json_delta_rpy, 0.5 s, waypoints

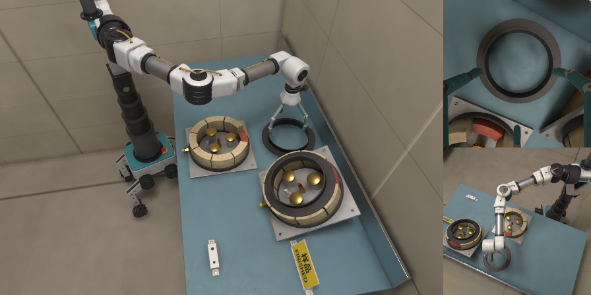R 567 -609 122, 0 1 -100, -38 -92 -1, 150, tips 0 -81 199, 70 41 200, -70 41 199. Base. Camera -58 -1292 1086, 26 57 -78, 89 -45 -4

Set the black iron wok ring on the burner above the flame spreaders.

{"arm": {"position": {"x": 39.1, "y": 1.4, "z": -18.4}, "rotation": {"roll": -0.4, "pitch": 0.0, "yaw": -0.4}, "thumb": {"thumb_x": 0.0, "thumb_y": -0.5, "thumb_z": -0.1}, "index": {"index_x": 0.3, "index_y": 0.1, "index_z": -0.1}, "middle": {"middle_x": -0.4, "middle_y": 0.1, "middle_z": -0.1}}, "base": {"forward": -0.1, "left": 0.0, "turn_left": 0.0}}
